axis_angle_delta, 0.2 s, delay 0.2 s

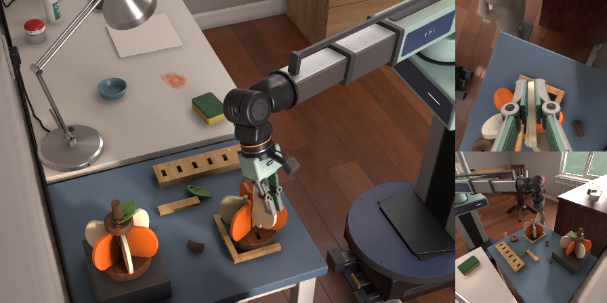R 704 383 161, -14 33 -93, 92 40 0, 7. Base. Camera 1128 1289 1217, -25 -70 -67, -94 34 -1

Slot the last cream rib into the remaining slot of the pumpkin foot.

position: 1.0 -1.1 -3.2; rotation: 0.24 0.05 -0.97 20.5; gripper: 0.0
base: 0.0 0.0 0.0
